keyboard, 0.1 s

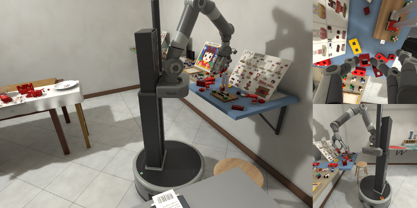R 496 475 1499, 1 100 1, -86 1 -51, 27, tips 0 -27 175, 30 95 176, 0 24 178, -30 95 176. Base. Camera 1427, -3 45 89, 100 7 0

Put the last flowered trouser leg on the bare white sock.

> a2 r12 s24 e3 x15
